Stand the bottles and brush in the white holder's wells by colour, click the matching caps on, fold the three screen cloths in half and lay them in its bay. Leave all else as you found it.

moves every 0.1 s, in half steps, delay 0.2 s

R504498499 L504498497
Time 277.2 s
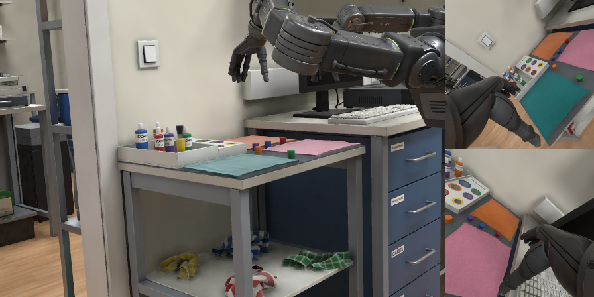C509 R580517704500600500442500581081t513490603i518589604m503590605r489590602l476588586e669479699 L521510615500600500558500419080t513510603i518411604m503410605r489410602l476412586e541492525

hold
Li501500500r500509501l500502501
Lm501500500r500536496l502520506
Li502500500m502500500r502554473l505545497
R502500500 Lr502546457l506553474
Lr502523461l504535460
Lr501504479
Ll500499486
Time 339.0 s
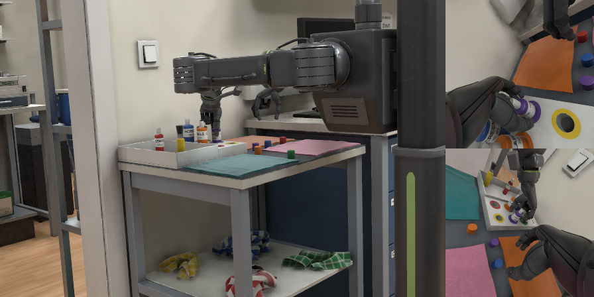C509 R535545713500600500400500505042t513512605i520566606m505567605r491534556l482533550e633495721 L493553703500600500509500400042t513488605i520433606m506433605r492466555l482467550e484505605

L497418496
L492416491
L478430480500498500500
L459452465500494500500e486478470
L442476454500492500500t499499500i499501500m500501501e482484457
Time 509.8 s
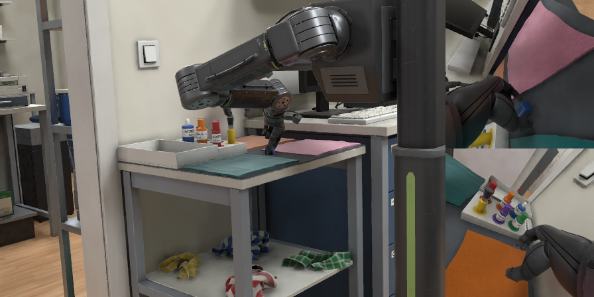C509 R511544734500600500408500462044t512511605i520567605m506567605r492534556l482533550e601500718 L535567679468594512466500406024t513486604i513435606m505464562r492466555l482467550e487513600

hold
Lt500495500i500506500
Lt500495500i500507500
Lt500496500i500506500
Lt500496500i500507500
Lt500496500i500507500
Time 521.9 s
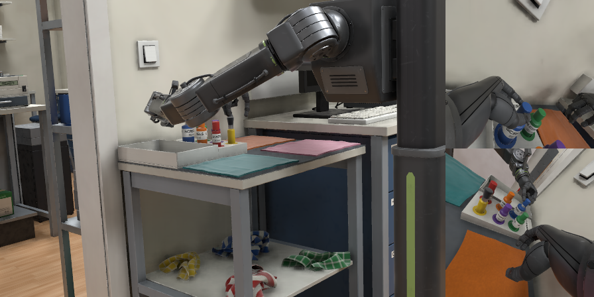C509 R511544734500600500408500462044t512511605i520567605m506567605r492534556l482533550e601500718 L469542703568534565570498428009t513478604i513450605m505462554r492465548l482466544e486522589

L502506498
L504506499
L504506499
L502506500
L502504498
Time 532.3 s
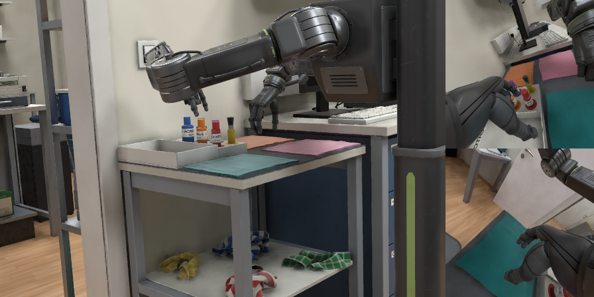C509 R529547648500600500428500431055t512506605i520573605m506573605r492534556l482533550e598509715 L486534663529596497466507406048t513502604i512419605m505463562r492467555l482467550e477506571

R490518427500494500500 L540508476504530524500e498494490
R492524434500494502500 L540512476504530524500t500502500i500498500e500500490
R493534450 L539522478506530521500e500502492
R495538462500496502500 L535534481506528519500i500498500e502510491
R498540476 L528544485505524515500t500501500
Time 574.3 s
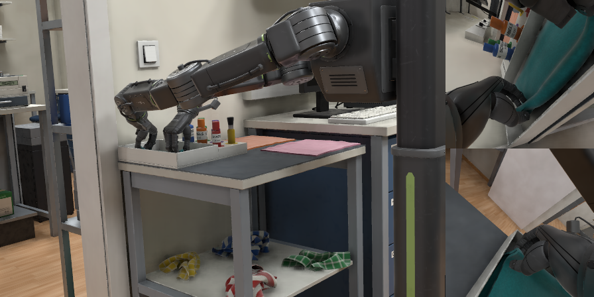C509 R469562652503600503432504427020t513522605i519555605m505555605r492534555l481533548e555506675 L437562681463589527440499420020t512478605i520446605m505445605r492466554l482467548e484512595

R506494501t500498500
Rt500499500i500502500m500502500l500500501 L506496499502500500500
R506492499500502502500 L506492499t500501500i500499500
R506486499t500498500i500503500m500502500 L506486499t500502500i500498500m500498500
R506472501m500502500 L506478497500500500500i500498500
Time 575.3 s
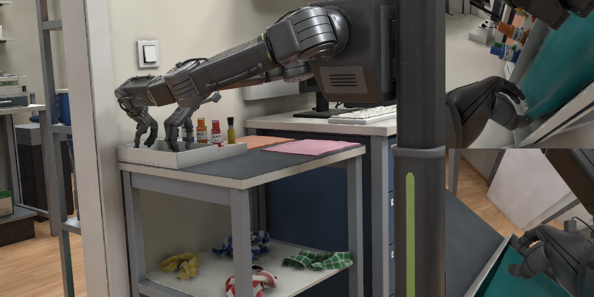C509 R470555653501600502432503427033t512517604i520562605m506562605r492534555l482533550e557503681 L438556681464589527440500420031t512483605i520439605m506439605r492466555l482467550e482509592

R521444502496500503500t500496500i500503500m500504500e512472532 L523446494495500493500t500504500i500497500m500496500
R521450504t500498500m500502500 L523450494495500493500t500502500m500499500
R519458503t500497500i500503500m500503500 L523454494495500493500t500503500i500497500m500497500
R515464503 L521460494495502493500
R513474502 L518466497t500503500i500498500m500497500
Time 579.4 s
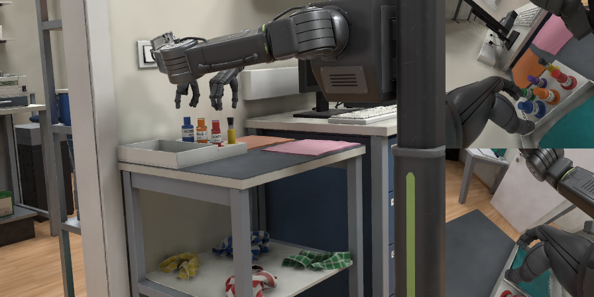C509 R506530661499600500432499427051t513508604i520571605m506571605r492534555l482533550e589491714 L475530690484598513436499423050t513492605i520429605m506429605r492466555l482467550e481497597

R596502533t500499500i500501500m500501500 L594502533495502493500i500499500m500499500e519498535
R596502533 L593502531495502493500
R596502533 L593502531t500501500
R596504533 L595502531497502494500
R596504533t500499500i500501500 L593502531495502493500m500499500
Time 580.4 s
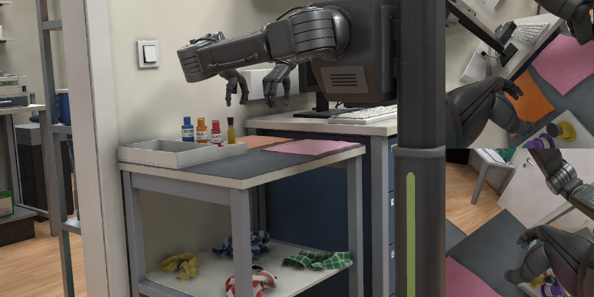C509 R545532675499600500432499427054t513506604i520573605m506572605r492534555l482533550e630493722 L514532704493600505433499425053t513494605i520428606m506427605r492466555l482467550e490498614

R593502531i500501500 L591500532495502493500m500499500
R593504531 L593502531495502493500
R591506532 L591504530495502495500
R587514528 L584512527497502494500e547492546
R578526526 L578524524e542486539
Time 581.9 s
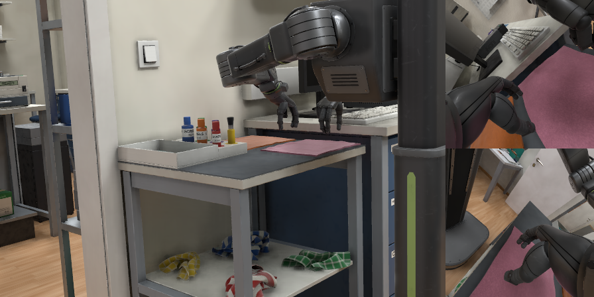C509 R583557689500600499432499427055t513506604i520573605m506573605r492534555l482533550e667492709 L551556718500600499431500427055t513494605i520427606m506427605r492466555l482467550e512506632

R502526498 L501528496
R499518496 L500518498
hold
hold
hold
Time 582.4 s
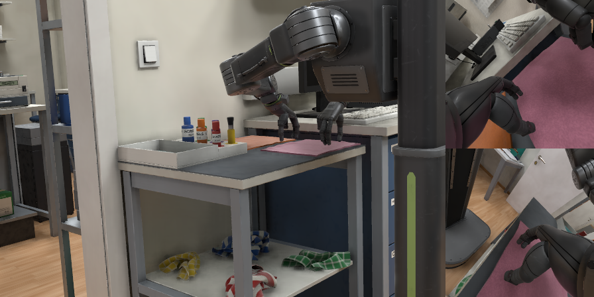C509 R583564689500600499432500427055t513506604i520573605m506573605r492534555l482533550e666494710 L552564718500600499431500427055t513494605i520427606m506427605r492466555l482467550e514509632

hold
L501498496
hold
R497498496
hold
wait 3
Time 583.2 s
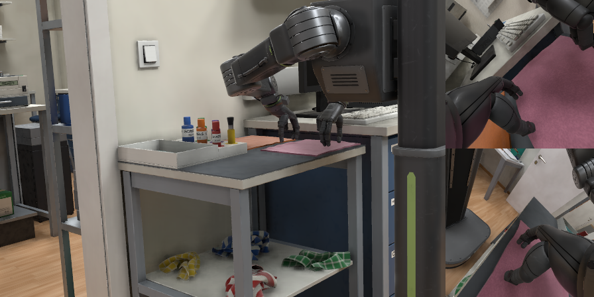C509 R582564689500600500432500427055t513506604i520573605m506573605r492534555l482533550e665494710 L552564718500600500432500427055t513494605i520427606m506427605r492466555l482467550e514509632

R499500496 L500500498
R501504496 L498502498
R501508496 L497506496500498502500
R501510496 L497510496
R499512496 L497512496
R499512496 L498514498
R499512496 L500512498
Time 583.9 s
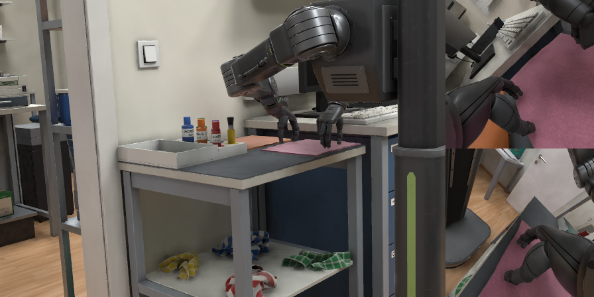C509 R583566689500600500432500427055t513506604i520573605m506573605r492534555l482533550e665494710 L551566718500600500432499427055t513494605i520427606m506427605r492466555l482467550e514510632

R501512496 L500512498
R502510498 L499510496
hold
R500498498m500501500 L500498498
L500496498t500501500
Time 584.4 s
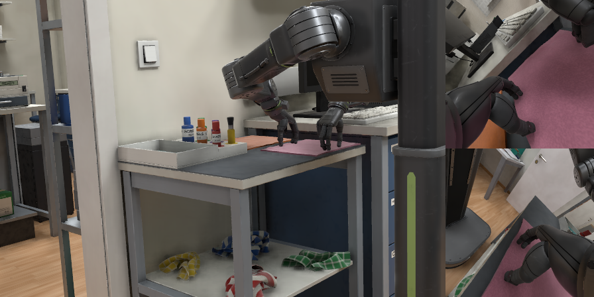C509 R583567688500600500432500427055t512505604i520573605m505573605r492534555l482533550e664495710 L551567718500600500432500427055t512494605i520427605m506426605r492466555l482467550e515511632

hold
Lm499500500
Rt501500500m500501500
hold
Rm500502500 L501500496
R500502498 L501502496
hold
R502504498m499501501 L500504498
hold
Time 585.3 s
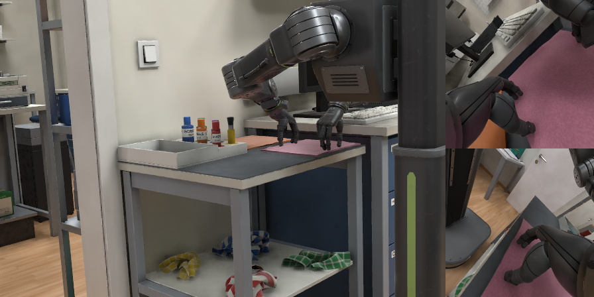C509 R582567689500600500432500427055t513505604i520573605m505573605r492534555l482533550e664495710 L551567718500600500432499427055t512495605i520427605m505427605r492466555l482467550e514511632

hold
Rt501506500i500497500m500498500 Lt501493500i500503500m500504500
Rt501518499i500491500m500492499r500500498l501500499 Lt502474496i500512499m500513498r500500498l500500499
R500504498t502530495i499485499m500486497l501500498 L499504496t504458488i499521497m500521495l501500498
Rt502530494i499484499m500485497r500500497 Lt504459486i499523496m500523494r500500498
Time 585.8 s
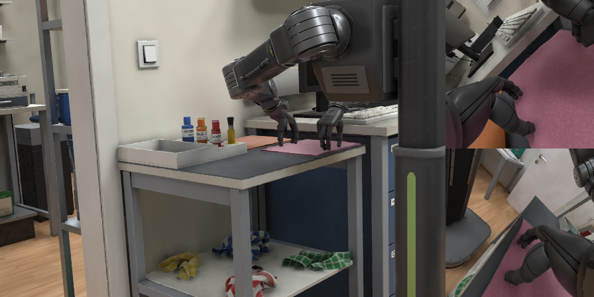C509 R583567688500600500432499427052t512508604i520572605m505573605r492534555l482533550e664495710 L551567718500600500432500427048t513490605i520429605m505429605r492466555l482467550e515511632

Rt502519496l500500498 L499504496t502476491i499519496m500517496r500500498l501500498
Rt501503500i500490499m500495500r500500498l500500498 Lt499498501i499511498m500508500r500500498l501500498
Rt500494502m500498501r500500498 L500502498t498506504i500506500m500503502r500500498
Rt499493503m500499502r500500498l500500498 Lt498508504i500504500r500500498l500500498
Rt499493502i500494499r500500498 L500504498t498507503r500500498l500500498
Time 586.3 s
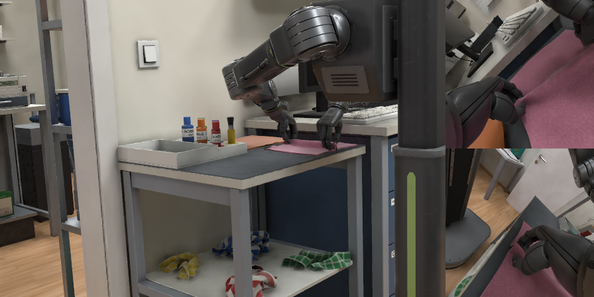C509 R582568688500600499432499427016t514532601i519563605m505558603r492534552l482533546e664495710 L551568718500600500432500427002t515461599i519445604m505447603r492466552l483467547e515511632

R502504500t499495502i500494500m500500501r500501498l500501498 L499504496500500500500t499506503i500503500m500501501r500500498
Rt499495501i500496500m500501500r500501499l500500499 Lt499506502i500501500m500499501
Rt500491502i500500501m500505501r500500502l500500501 Lt499512503i500495501m500493502r500500502l500500501
Rt500486501i500504500m500510501r500500503l501498503 Lt499519502i500488501m500486501r500500505l500499503
Rt500485501i500506500m500511501l500499505 Lt499520502i500486501m500484502l500500504
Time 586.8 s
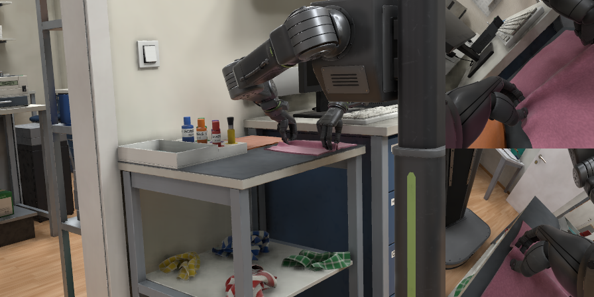C509 R582567688499600499432499427023t513525603i520563605m505558604r492534550l482534545e664495710 L551568718500600500432500426011t513470603i519445605m505448604r492466550l482467545e515511632

Rt500486501i501506500m500510501r500500502 Lt500520501i501485501m500484501
Rt500488500i501507500m500508500r500500502 Lt500518500i501486500m500487501r500500502l500501502
Rt500488500i501507500 Lt500516500i501487500m500488501
Ri501507500m501506500r500500502l501500501 L500504498t500515500i501489500m500490501l500500501
Rt500490500i501507500r500500502 Lt500512500i501490500m500491501
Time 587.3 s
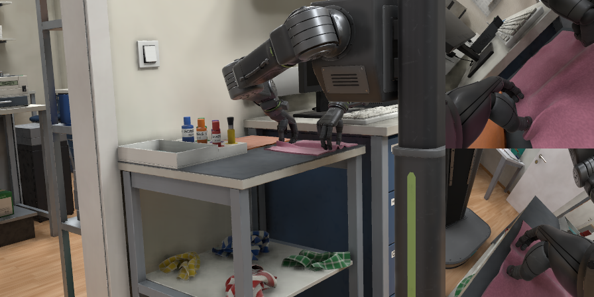C509 R583567688500600500432499427042t513512604i519566605m505568605r492534554l482533550e664495710 L551568718500600500432500426042t513488604i520434605m505433604r492466555l482467549e515511632

Ri501507500 Li501491500
Rt500500501i500501500m500501500 Lt500501500i500499500m500498501
Rt501518498i499492499m499493499r500500499l500500499 Lt501481498i499510500m500507499r500500499l500500499
Rt503535491i499483497m499484497r500500497l500500498 L500502498t503464491i498520498m500516497r500500497l500500498
Rt505548481i498476495m499477494 Lt504453482i498526495m499522493l501500498
Rt505541480i498477494m500480494l501500498 L500504498t504462481i498526493m499521493l501500498
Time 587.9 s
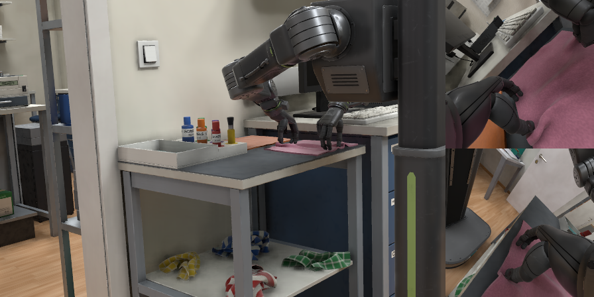C509 R583567688500600500432500427043t513512604i520566605m505568604r492534555l482533550e664495710 L551568718500600500432500427042t513487604i520431605m505433604r492466555l482467549e515511632

Rt502518492i499484496m500487497r500500498l501500498 Lt502484492m500513496r500500498l501499498
Rt500506499i499489498m500493500r500500498 Lt500495499i499512497m500508499r500500498
R500502498t499500501i500492499m500496500r500500498l500500498 L499502496t499501502i500508499m500505501r500500498l500500498
R500504498t499496503i500494499m500498500r500500498l500500498 Lt499506504i500506500m500502501r500500498l500500498
Rt498494503i500495499m500499500r500500498 L499504496t499507504i500505500m500501501r500500498
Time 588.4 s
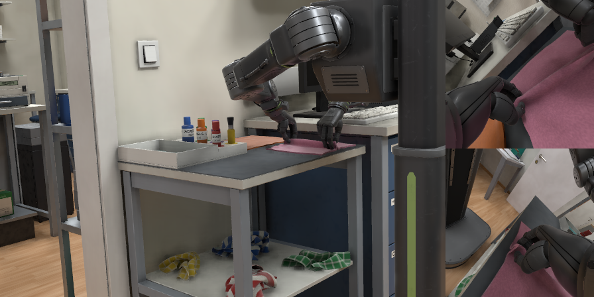C509 R583568688500600499432499427000t515540598i519553604m505553603r492534551l483533547e664495710 L551568718500600500432500427000t515459598i519445604m505448602r492466551l483466546e515512632

Rt498493504i500497500m500500501r500500498l500500498 Lt498507504i500504500r500500498l500500498
R502504500t499494503r500501498l500501499 Lt499506503m500500501r499499499l500499499
Rt499495502i500499500m500502501r500501500 Lt499505502i501503500
Rt499491502i500503501m500505501r500500503l500500502 Lt499508501i501499500m500496501r500500503l500500501
Rt499487502i500507501m500507501 Lt499513501i501495500m500492501l500501504
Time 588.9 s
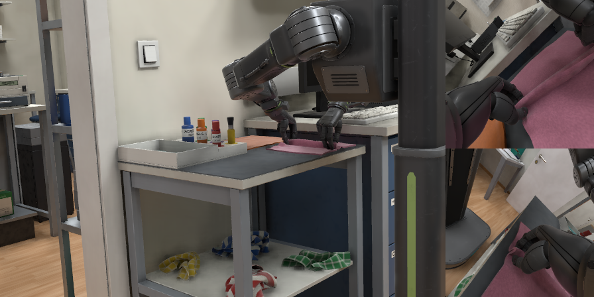C509 R582568688500600499432499427007t513533602i519552605m505552604r492534549l482533544e664495711 L551568718500600500432500426008t514468603i519446605m505449604r491466549l482466544e515511632

Rt499486502i500508501m500508501r500500506l500499505 Lt499514501i501493500m500490501r500501506
Rt500486501i501509500m500507501 L499504496t499513501i501493500m501490501
Rt500487501i501510501m500507501 Lt500512502i501493501m501491502
Rt500487501i501511501 Lt500511502i501493501m501492502l500500501
Rt500488502i501510502m500506502 Lt500510501i501493501m500493502l500500501
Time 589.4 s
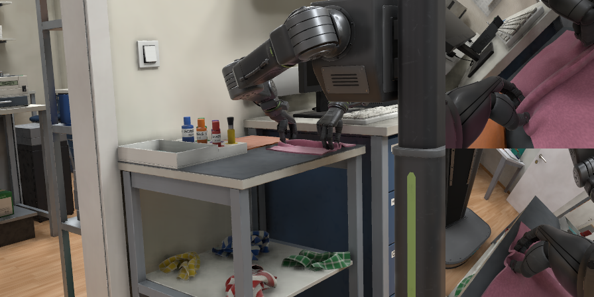C509 R582568688500600500432500427022t513523603i519557604m505559604r492534555l482532550e664495711 L551568718500600500432500426024t513478603i520443604m505441604r492467555l482467548e515511632

Rt500501501i500502501m500500501 Lt500498500i500499500m500499500l500500502
R500502498t501516496i500493499m500493498r499500498l500501499 Lt501486497i499506499m500506499r500499499l501500500
R500504498t503531488i499486496m500486495l501500498 Lt503473491i499513497m499512496r500500498l501500498
Rt504535484i498483494m499483493r500500497 Lt505461482i498520494m499518493r500500497
Rt504529483i498481493m499485493l501500498 Lt505466480i498520493m499518492
R502502500t503518490i498486495m499489496r500500498l501500498 Lt503480489i498516495m500512496r500500498l500500498
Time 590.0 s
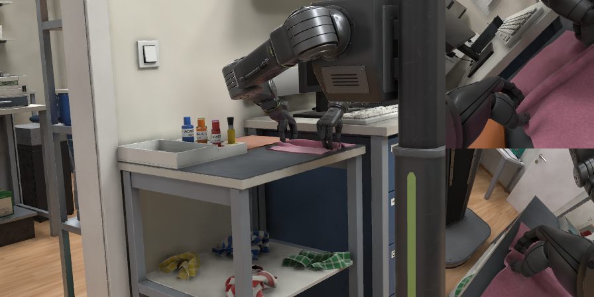C509 R582568688500600500432499427003t514537599i519553604m505552602r491534554l482533548e664495711 L551568718500600500432500426007t514465600i520445604m505447603r492466554l482467548e515512632

Rt502513495i499489497m500491498r500500498 Lt502486493i498513496m500509498r500500498
R502504500t501507498i499492498m501494499r500500498l500500498 Lt501492497i499510498m500506499r500500498l500500498
Rt501502500i500494499m501496499r500500498l500500498 L499504496t500497500i499507499m499504500r500500498
Rt500499501i500495499m500497499r500500498 Lt499500501i499506499m500503500r500500498l500499498
Rt500498502i499495500m500497500 Lt499501501i499505499m500502500l500500499
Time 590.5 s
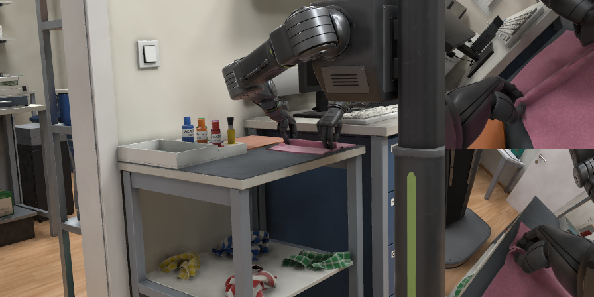C509 R582568688500600499432499427001t514539600i520553604m505552603r492534550l483533545e664495711 L551568718500600500432500426001t514462600i520447605m505450604r492467550l482467545e515511632

Rt499494503i500497500m500499501r500500502l500500501 Lt499505502i500503499m500500501r500500501l501500501
Rt499491504i500503501m500503502r500500506l500500505 Lt498510503i500502500r500499506l500501506
Rt500507497i499495498m500495498r500500505l500500504 Lt499503501
R502504500t503522490i498488496m500489495r499501501l500501501 Lt500492497i499506498m500504498r500499502l500500502
Rt503525487i498486495m500487494r500500498l500500498 Lt501483493i499510497m500508497r500500498l501500498
Rt505530480i498481492m499484491 Lt503473485i498516493m499513493
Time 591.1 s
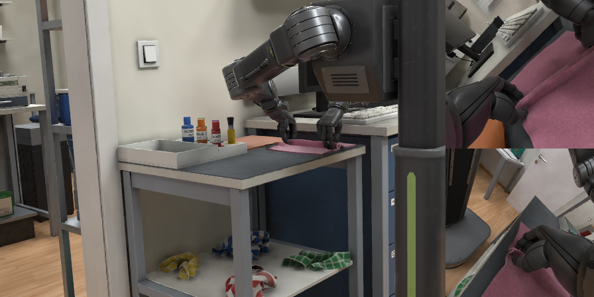C509 R582568688500600499432499427002t513536602i519552604m505550604r492534554l482533548e664495711 L551568718500600500432500426005t514467603i519447605m505450604r492466554l482467549e515512632

Rt506532477i497480491m498482490r500500498l501500498 L499504496t505468478i497520491m499517490r500500498l501500498
R502504498i496480491r500500498l501501498 Lt505468478i497521491m499518490r500500498l500500498
Rt505532477i493483492m498481490r500500498 Lr500500498
Ri492484493r500500498l500500498 Li499521491r500500498l500500498
Ri495482491r500500498l500500498 Lt506469477m500518490r500500498
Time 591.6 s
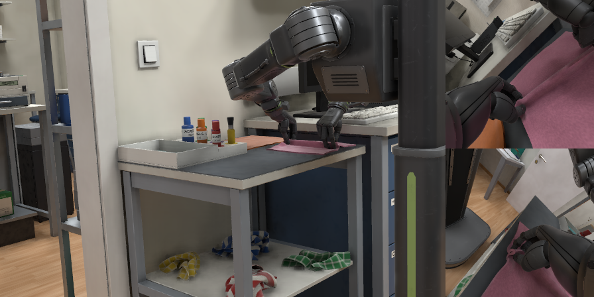C509 R583568688500600499432499427000t513539601i521549604m506550604r492534551l483534545e664495710 L551568718500600500432500427000t513461601i518449605m504452603r492466551l482467546e515512632

Ri500480491r500500498 Lt506468477i498522490r500499498l500499498
Rt507532477r500501498l500501499 L497504496
hold
Rm497480489 Lm499519490r499499499l500499499
Rt506533476r499501499l500501500 Lm499519489
hold
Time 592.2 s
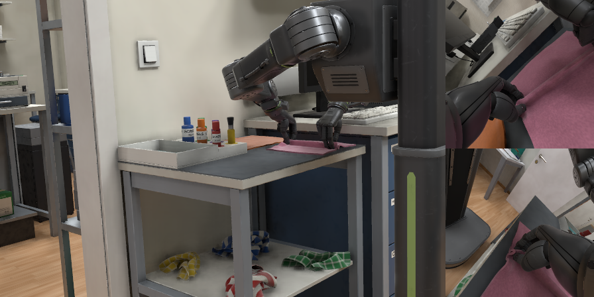C509 R582568689499600500432499427000t513538601i519549604m506549604r492535547l482535543e664495711 L551568718500600500432500426000t514461601i520449605m505452604r491465548l482465543e515512632

Lr500499499
Rr500501499
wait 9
R502500498 L499498496
R502492498 L499492496
R502478498 L499478496t505467476
R502464498 L499462496i496522489
R501446496502500500500 L499444496
R501434496 L499432496
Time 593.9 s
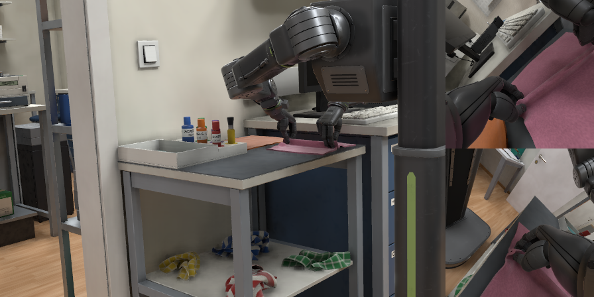C509 R582565689500600500432500427000t513538602i520549604m506549604r492536547l482535543e665494710 L551565718500600500432500426000t514461602i520450605m505452604r491464547l482465543e514510632

R499422496 L502420498t505467476i495521490m498519489
R499416496 L501414496
R499412494 L499412496e487450505
R497412493 L497412493m498520489
R489418484 L489416486
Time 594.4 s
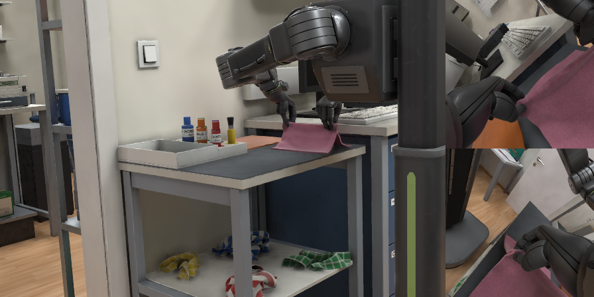C509 R582550688500600501432500427000t514538602i520549604m506549604r492536547l482535543e668490708 L551550718500600500432500426000t514461602i521451605m506452604r491464547l482465543e510502632

R479424475 L481420475e469452487
R469430465 L469426465t505466475i495521489e459448479
R464434458 L461432456e451448466
R461438452 L456436451
R458444451 L456442449
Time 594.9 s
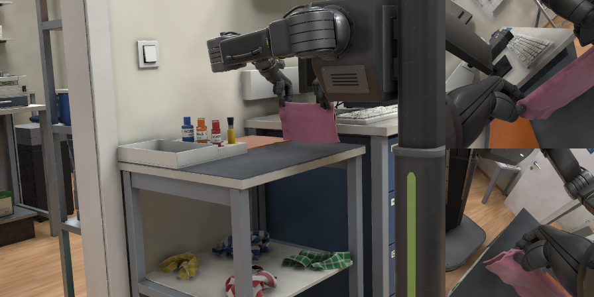C509 R578534684500600501432500427000t514538602i520549604m506549604r492536547l482535543e665489710 L547534713499600500432500426000t514462602i520451605m505453604r491464547l482465543e503492628

R453454446500500500500 L451454446i496522489
R449468443 L449466443
R443482437e407502536 L442480438
R439492436 L439490434m499519488
R438496432 L436496433
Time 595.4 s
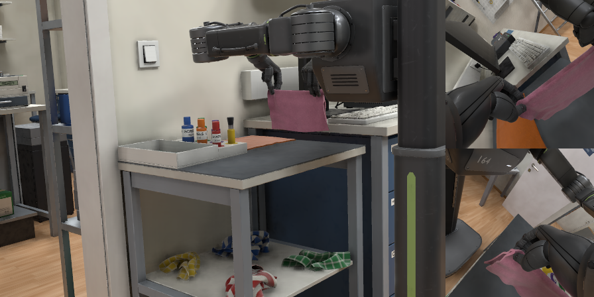C509 R568525673501600501432501427000t514538602i520549604m506549604r492536547l482535543e650490718 L537525703500600500432500426000t513462602i520451605m505453604r491464547l482465543e492487618

R438500432 L436500433
R438500432 L436500433
R436500433e386502509 L436500433e461500432
R436500433 L436500433e467504431
R436500433 L436500433e468500429
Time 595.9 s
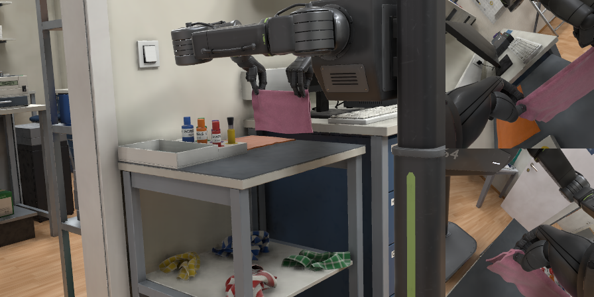C509 R555525660501600500432501426000t514538602i520549604m506549604r492536547l482535543e628491722 L524524689500600500432500426000t513462602i520451605m505453604r491464547l482465543e483488604

R438500432 L436500433
R438502432 L436500433
R438500432 L436498433
R438500432 L436498433
R439500434 L436500433
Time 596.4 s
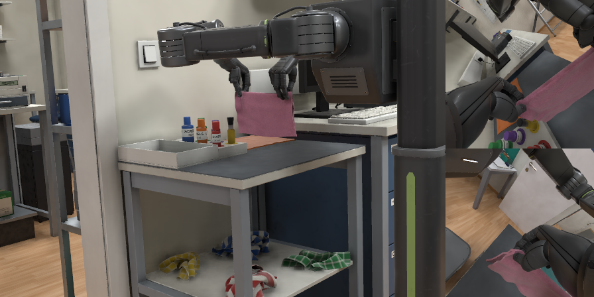C509 R542525647501600501432501426000t514538602i520549604m506549604r492536547l482535543e605491720 L511524676500600500432500426000t513462602i520451605m505453604r491464547l482465543e477489589

R437500435 L437500435
R438500440e418494463 L438500440
R437502449 L437500449500500502500
R438502475 L438500473503498504500
R439502501 L439500499505498507500
